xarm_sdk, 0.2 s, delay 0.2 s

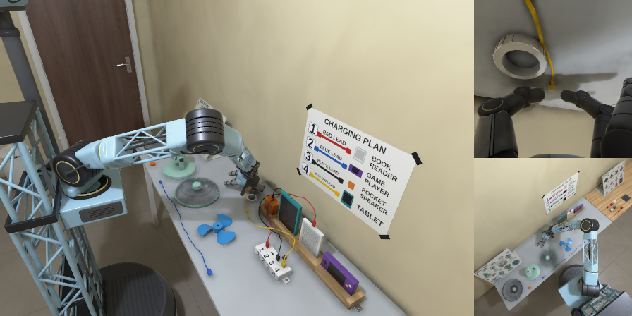R 785 68 22, 29 45 -85, -69 71 14, 26, tips 0 -26 158, 30 125 157, 0 23 160, -30 125 157. Base. Camera 206 -1011 940, 36 78 -52, 91 -41 2
arm.set_servo_cartesian([784.9, 67.9, 22.3, 170.5, 30.7, -140.9])
arm.set_gripper_position(147)
arm.move_thumb(0.0, -26.1, 158.4)
arm.move_index(30.3, 124.8, 156.8)
arm.move_middle(0.0, 23.4, 160.2)
arm.move_ring(-30.3, 124.7, 157.0)
base.move(0.0, 0.0, 0.0)

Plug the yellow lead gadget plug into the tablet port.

arm.set_servo_cartesian([787.5, 73.3, 4.0, 170.7, 30.8, -140.9])
arm.set_gripper_position(150)
arm.move_thumb(0.0, -26.3, 158.3)
arm.move_index(30.3, 124.3, 157.0)
arm.move_middle(0.0, 24.0, 160.2)
